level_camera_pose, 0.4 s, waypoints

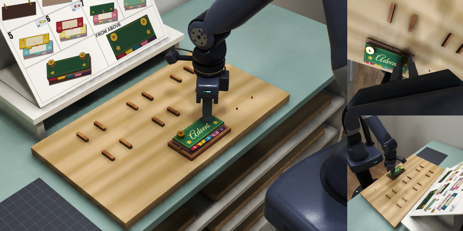R 62 778 941, 0 100 1, 8 -1 100, 17. Camera 843, -1 64 77, 100 2 0
R516695485500600501508499600017

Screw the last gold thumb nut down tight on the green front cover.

R515694485500600501544499590032
